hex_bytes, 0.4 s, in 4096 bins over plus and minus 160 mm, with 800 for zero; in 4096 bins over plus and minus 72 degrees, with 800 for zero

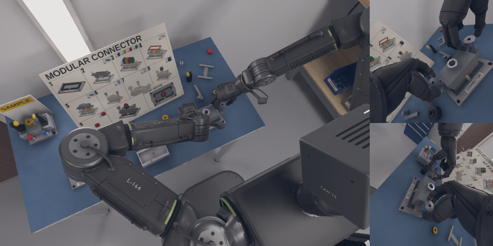R 173 771 366, 0 100 0, -98 1 -18, 30, tips 12 18 104, 20 61 106, 5 61 105, -9 34 55, -18 33 49. L 53 771 309, 1 100 0, 21 0 -98, 29, tips 13 -18 104, 20 -60 105, 5 -61 105, -9 -34 55, -18 -33 49. Base. Camera 1711, 4 94 35, 100 -4 0

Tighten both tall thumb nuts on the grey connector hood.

7FE7F28037FE7FF656A3C8008008008008008008008008008008008008087F980E8058007FD7FE7FB663A3880080080080080080080080080080080080080180080D800800800
